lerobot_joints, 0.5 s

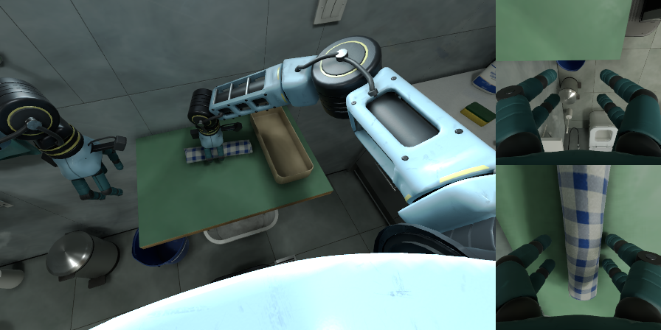R joints 90 6 -121 71 -92 57 72, 546 -20 886, 20 -1 -98, -98 7 -21, 66, tips 19 -41 131, 19 41 131, -19 41 131, -19 -41 131. L joints 99 62 -103 119 -89 84 -124, 417 230 1022, 0 0 -100, -100 0 0, 52, tips 19 34 131, 19 -34 131, -19 -34 131, -19 34 131. Torso joints 772. Base. Camera 120 -17 1456, 50 -14 -86, -27 -96 0
{"right_j1.pos": 90.1, "right_j2.pos": 6.2, "right_j3.pos": -120.9, "right_j4.pos": 70.7, "right_j5.pos": -91.7, "right_j6.pos": 56.6, "right_j7.pos": 72.2, "right_grip.pos": 59, "right_thumb_x.pos": 18.5, "right_thumb_y.pos": -40.9, "right_thumb_z.pos": 131.2, "right_index_x.pos": 18.6, "right_index_y.pos": 40.9, "right_index_z.pos": 131.1, "right_middle_x.pos": -18.6, "right_middle_y.pos": 41.0, "right_middle_z.pos": 130.8, "right_ring_x.pos": -18.6, "right_ring_y.pos": -40.7, "right_ring_z.pos": 130.8, "left_j1.pos": 98.8, "left_j2.pos": 62.1, "left_j3.pos": -102.7, "left_j4.pos": 119.1, "left_j5.pos": -89.3, "left_j6.pos": 83.5, "left_j7.pos": -123.6, "left_grip.pos": 46, "left_thumb_x.pos": 18.7, "left_thumb_y.pos": 34.1, "left_thumb_z.pos": 131.2, "left_index_x.pos": 18.6, "left_index_y.pos": -34.1, "left_index_z.pos": 130.8, "left_middle_x.pos": -18.6, "left_middle_y.pos": -33.6, "left_middle_z.pos": 130.7, "left_ring_x.pos": -18.6, "left_ring_y.pos": 34.1, "left_ring_z.pos": 131.3, "t1.pos": 771.5, "forward.pos": 0.0, "left.pos": 0.0, "turn_left.pos": 0.0}

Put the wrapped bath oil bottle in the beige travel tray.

{"right_j1.pos": 88.7, "right_j2.pos": 5.5, "right_j3.pos": -121.2, "right_j4.pos": 68.7, "right_j5.pos": -92.0, "right_j6.pos": 55.9, "right_j7.pos": 71.5, "right_grip.pos": 59, "right_thumb_x.pos": 18.5, "right_thumb_y.pos": -41.4, "right_thumb_z.pos": 131.0, "right_index_x.pos": 18.6, "right_index_y.pos": 40.6, "right_index_z.pos": 130.9, "right_middle_x.pos": -18.6, "right_middle_y.pos": 41.3, "right_middle_z.pos": 130.8, "right_ring_x.pos": -18.6, "right_ring_y.pos": -41.1, "right_ring_z.pos": 130.8, "left_j1.pos": 98.7, "left_j2.pos": 62.1, "left_j3.pos": -102.7, "left_j4.pos": 119.1, "left_j5.pos": -89.3, "left_j6.pos": 83.5, "left_j7.pos": -123.6, "left_grip.pos": 46, "left_thumb_x.pos": 18.7, "left_thumb_y.pos": 33.6, "left_thumb_z.pos": 131.2, "left_index_x.pos": 18.6, "left_index_y.pos": -34.2, "left_index_z.pos": 130.8, "left_middle_x.pos": -18.6, "left_middle_y.pos": -34.4, "left_middle_z.pos": 130.8, "left_ring_x.pos": -18.6, "left_ring_y.pos": 34.0, "left_ring_z.pos": 131.4, "t1.pos": 771.6, "forward.pos": 0.0, "left.pos": 0.0, "turn_left.pos": 0.0}
